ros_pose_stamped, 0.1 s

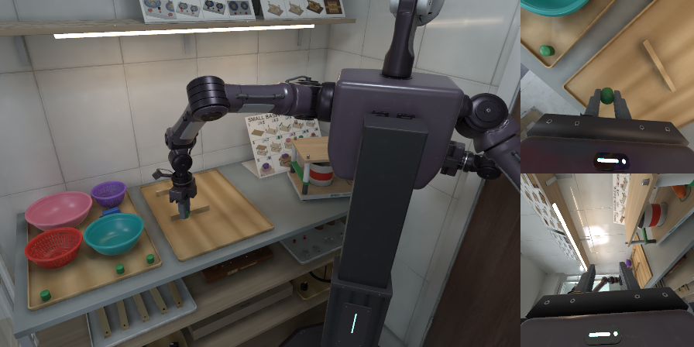R 330 -173 314, 26 97 2, 2 2 -100, 44. L 4 608 111, 0 0 -100, 100 1 0, 23. Base. Camera -909 110 823, 85 21 -48, 26 -97 2
right_pose: {position: {x: 0.3297, y: -0.1733, z: 0.3142}, orientation: {x: -0.694, y: 0.084, z: -0.100, w: 0.708}}
right_gripper: {position: 0.0440}
left_pose: {position: {x: 0.0040, y: 0.6080, z: 0.1108}, orientation: {x: -0.703, y: -0.711, z: 0.000, w: 0.003}}
left_gripper: {position: 0.0230}
base: {forward: 0.0000, left: 0.0000, turn_left: 0.000}

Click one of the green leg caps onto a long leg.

right_pose: {position: {x: 0.3302, y: -0.1734, z: 0.3143}, orientation: {x: -0.694, y: 0.085, z: -0.099, w: 0.708}}
left_pose: {position: {x: 0.0519, y: 0.5824, z: 0.1236}, orientation: {x: -0.714, y: -0.700, z: 0.002, w: -0.001}}
left_gripper: {position: 0.0000}
base: {forward: -0.0001, left: 0.0000, turn_left: 0.000}
